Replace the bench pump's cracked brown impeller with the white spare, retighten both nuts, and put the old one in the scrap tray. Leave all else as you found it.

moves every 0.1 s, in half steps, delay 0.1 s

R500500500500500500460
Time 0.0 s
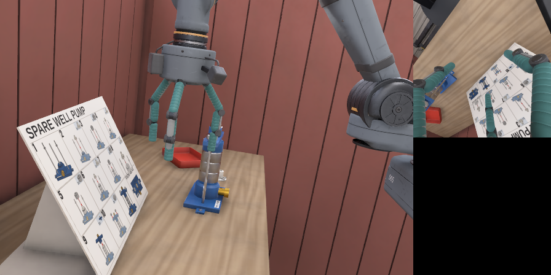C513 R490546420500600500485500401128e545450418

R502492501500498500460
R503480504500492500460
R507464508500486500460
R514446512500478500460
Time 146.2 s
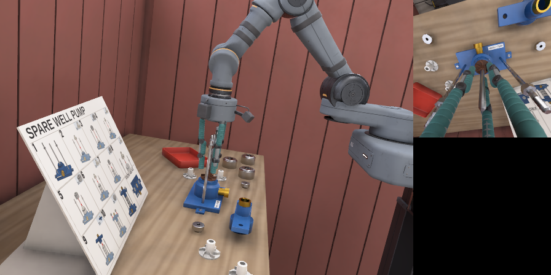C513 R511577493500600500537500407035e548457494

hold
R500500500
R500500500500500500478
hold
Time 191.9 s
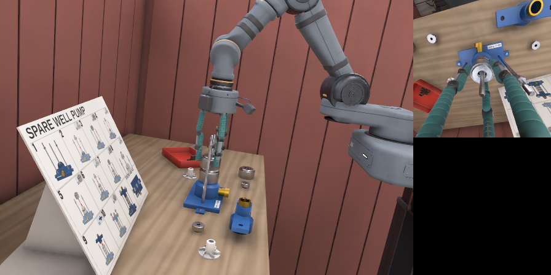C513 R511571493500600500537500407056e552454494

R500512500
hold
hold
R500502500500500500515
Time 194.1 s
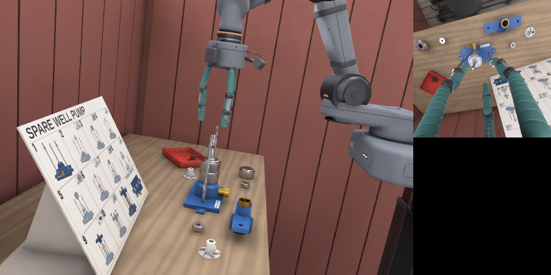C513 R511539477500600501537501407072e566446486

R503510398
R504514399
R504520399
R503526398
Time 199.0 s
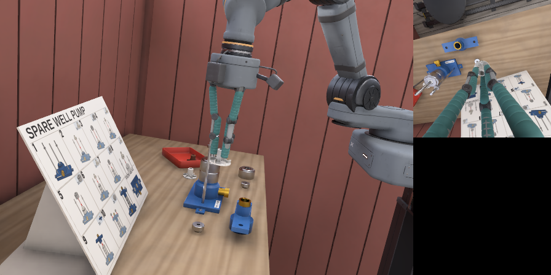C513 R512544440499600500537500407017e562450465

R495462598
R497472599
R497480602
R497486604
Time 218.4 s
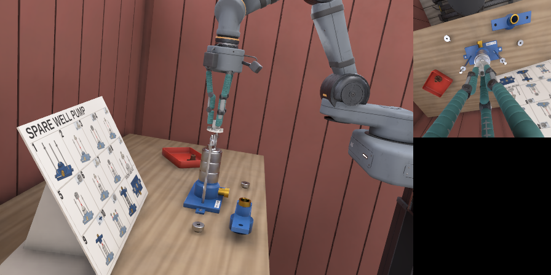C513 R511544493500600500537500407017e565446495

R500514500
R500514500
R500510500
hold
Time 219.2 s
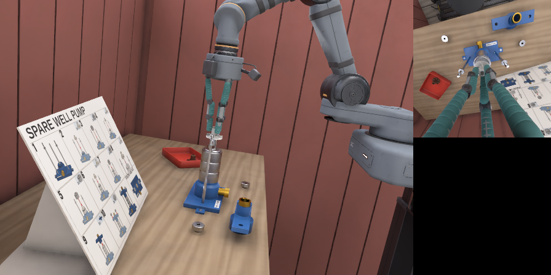C513 R511549493500600500537500407017e563447495

R500530500
R500528500
R500524500
R502514501
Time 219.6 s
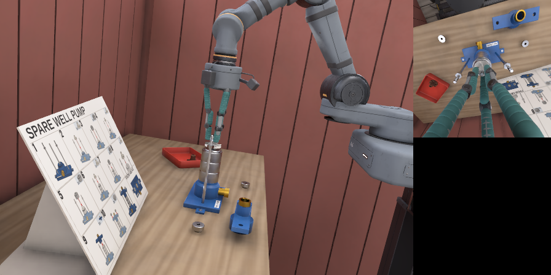C513 R511555493500600500537500407017e560449494

R500504500
hold
hold
R500502500500500500516
hold
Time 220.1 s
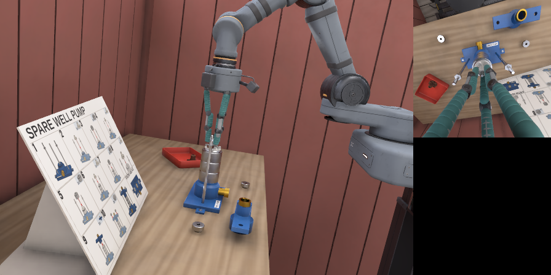C513 R511555493500600500537500407017e560449494

hold
hold
hold
hold
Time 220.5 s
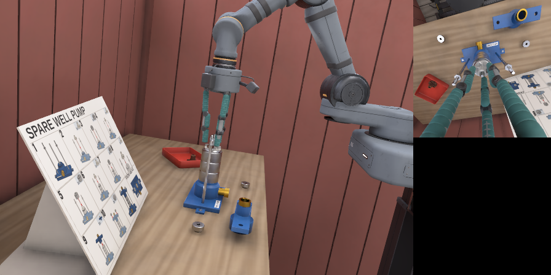C513 R511556493500600500537500407033e560449494

hold
hold
R500488500
R500476500
R500460500
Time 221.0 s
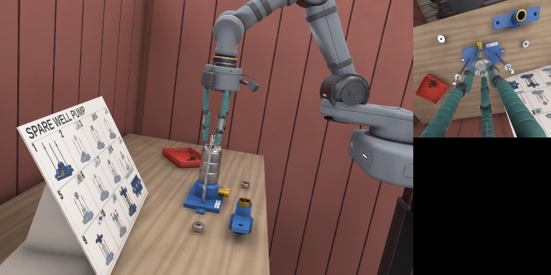C513 R511553493500600500536500407033e561448495

R502448496500498500500
R513440475500496500500
R528442449500492500521
R541466424501490498500
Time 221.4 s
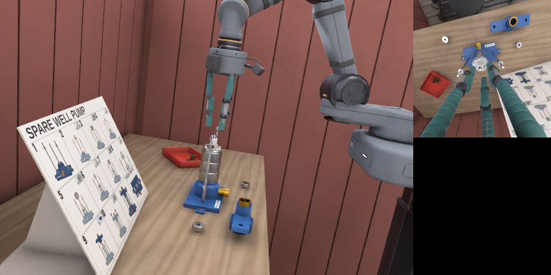C513 R514540488499600500540500408034e569444492

R548492410501492498500
R550512406501492498500
R550526411500492500500
R546544418498490499500
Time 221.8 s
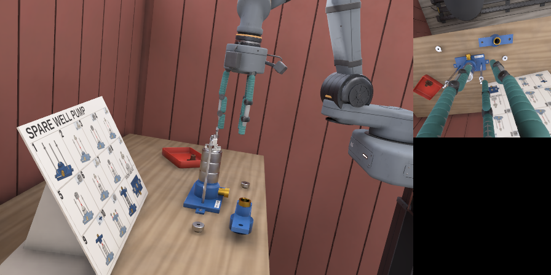C513 R524542468499600501546501411054e576442483

R542562427498490499500
R531580444498490499500
R521590459498490499500
R513590475498492499500
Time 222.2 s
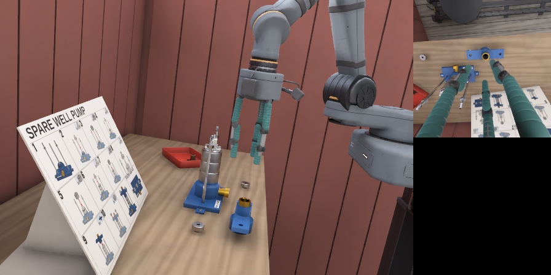C513 R532559454500600500552500415054e570445473

R506580488500494500500
R503562495500494500500
R501540498
R499518502
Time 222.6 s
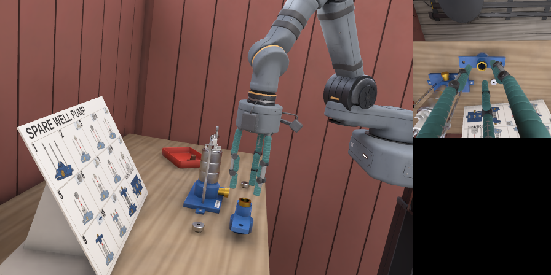C513 R533573452501600501556500417054e562450467

R501504503
hold
hold
R500514500
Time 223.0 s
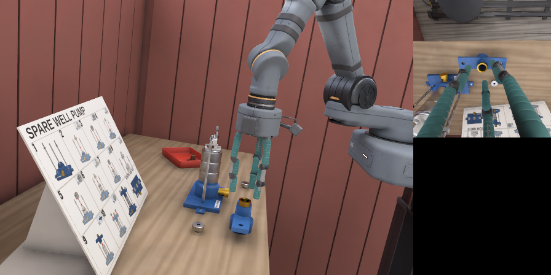C513 R533573453500600500556500417054e561450467

R500530500499502502500
R499544502
R501548503500502500500
R502540501
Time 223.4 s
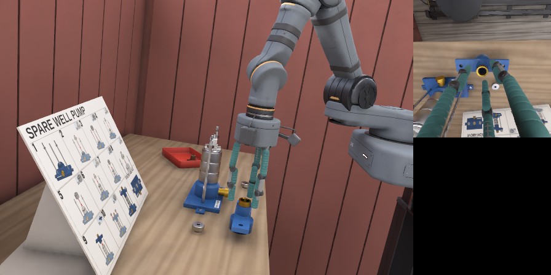C513 R533582453500600500554500416054e555455464

R500526500500502500500
R500512500
hold
R502500501
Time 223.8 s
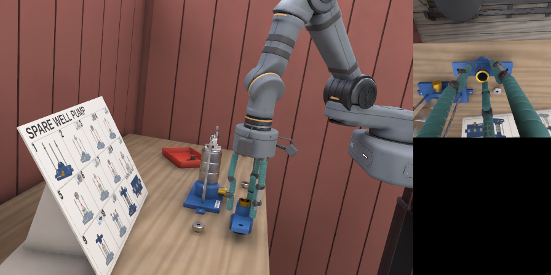C513 R533586453500600500554500416054e553457463

R502500501500500500466
R500500500
hold
hold
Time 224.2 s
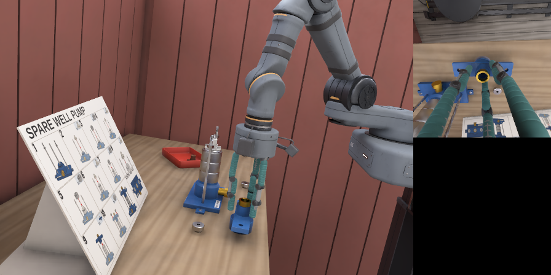C513 R533586453500600500554500416043e553457463

hold
hold
hold
hold
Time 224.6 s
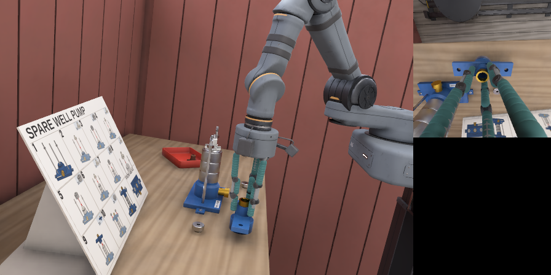C513 R533586453500600500554500416035e553457463

hold
hold
R500484500
R500466500
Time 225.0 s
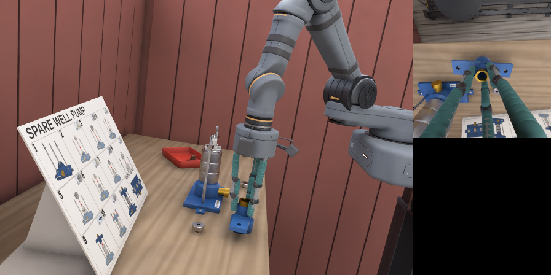C513 R533585453500600500554500416034e554456463

R500440500
R500418500
R499400502500498500500
R498396504
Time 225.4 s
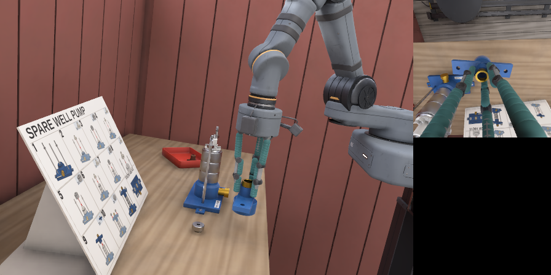C513 R533568453500600500554500416034e566447469

R493396510
R488396519
R482400531
R476408544500498500500
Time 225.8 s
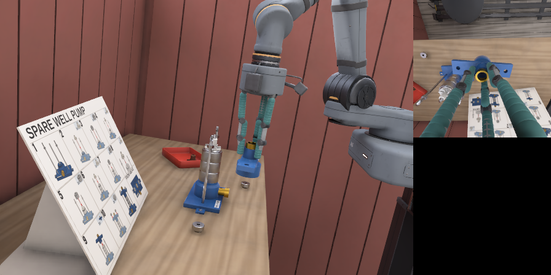C513 R531545457500600500555500416034e578442478

R466420557
R459434571
R451450583500500500500
R448468588
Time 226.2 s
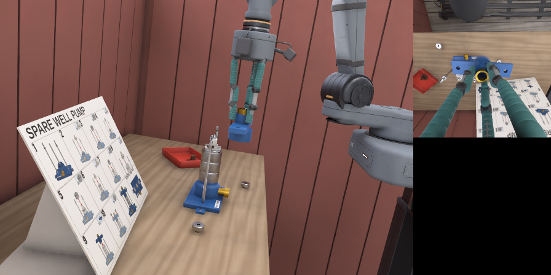C513 R522530472500600500555500417034e577442487

R448484593
R450500589
R461526568501498503500
R476548544
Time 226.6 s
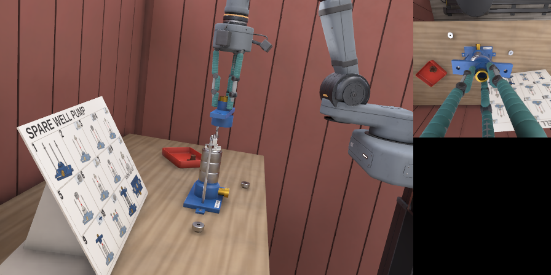C513 R512531491500600500556499417034e569444494

R490550520
R498540504
R502520496500500500500
hold
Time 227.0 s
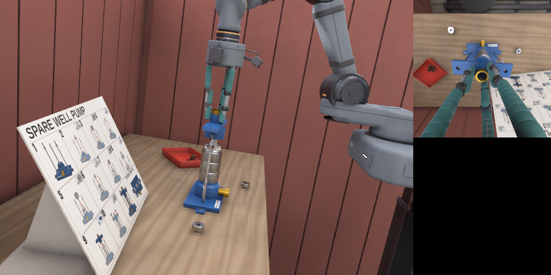C513 R511540493500600500556500417034e566446496

R501498498
hold
hold
R500500500500496500500
R500502500500492500500
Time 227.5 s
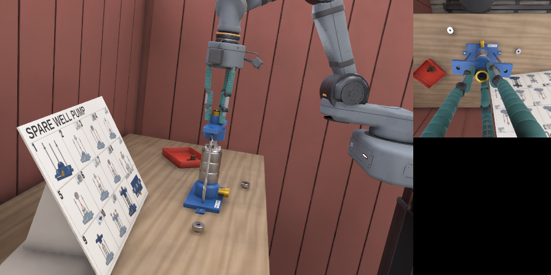C513 R511540493500600500558500419034e566446496

R500502500500490500500
R502502501500492500500
R502504501500496500500
R500506500
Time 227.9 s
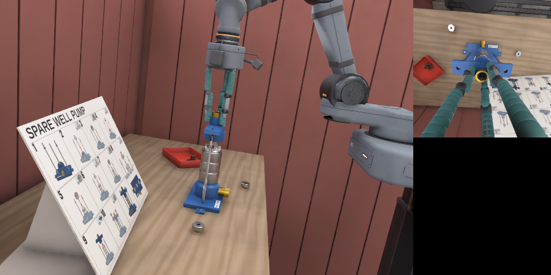C513 R511541493500600500562500421034e566446496

R500508500
R500508500
R500508500
R502510501
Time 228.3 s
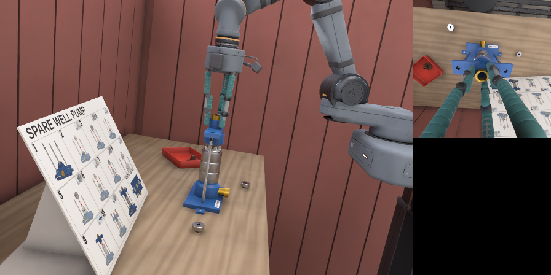C513 R511543493500600500562500421034e565446496

R502510501
R500508500
R500508500
R500508500
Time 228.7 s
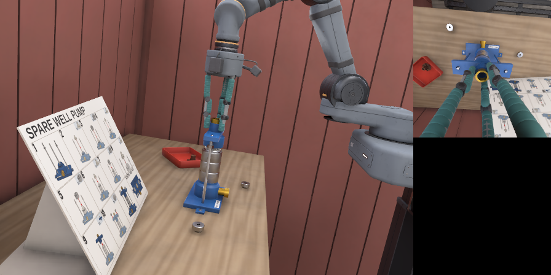C513 R511546493500600500562500421034e564447496

R501508498
R501508498
R500508500
R502508501
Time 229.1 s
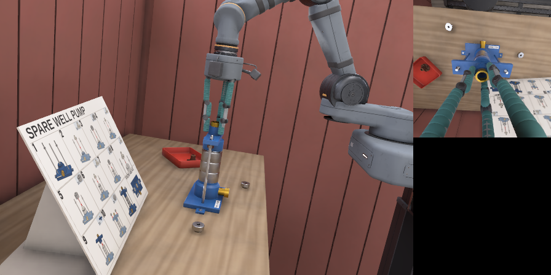C513 R511548493500600500562500421034e563447496

hold
hold
hold
R500502500500500500516
hold
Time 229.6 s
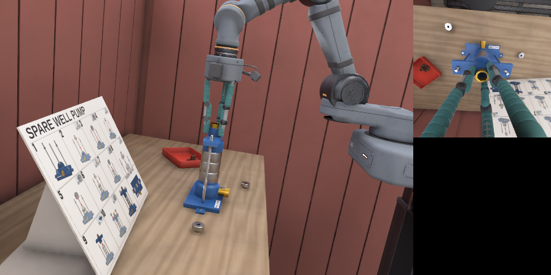C513 R511548493500600500562500421035e563447496

R500502500
hold
hold
hold
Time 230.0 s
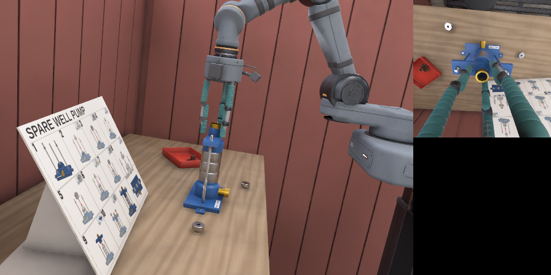C513 R511549493500600500562500421050e563447496

hold
hold
R500482500
R499462497500498500500
R499444488500494500500
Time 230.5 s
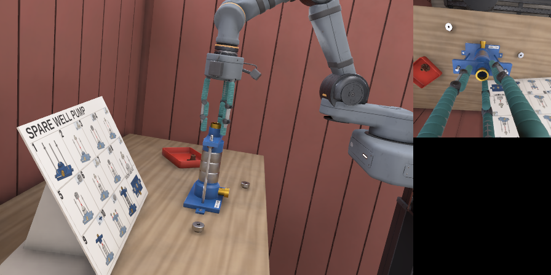C513 R511545493500600500562500422050e565446496

R499436470500488500497
R495452439500486500500
R492478410501486498500
R491496399501486498500
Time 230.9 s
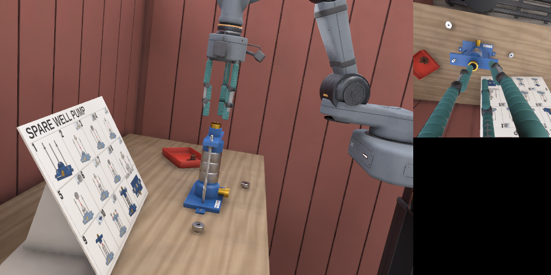C513 R510534481500600500569500428047e566446490

R489500398500486500500
R491500399500486500500
R495504401500486500500
R492524406500484500500
